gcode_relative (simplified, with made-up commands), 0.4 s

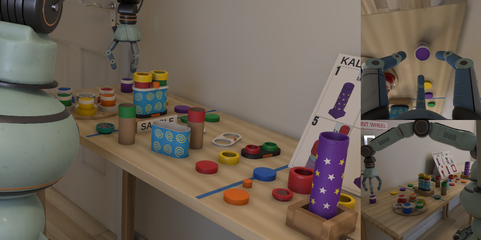R 530 381 94, -1 0 -100, 79 -61 0, 70, tips 0 -43 146, 38 22 147, -37 21 147. Base. Camera -523 -990 451, 66 68 -30, 73 -68 6

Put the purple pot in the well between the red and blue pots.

G91 G1 X3.5 Y1.8 Z-10.8 A0.0 B0.0 C0.0 S69.9
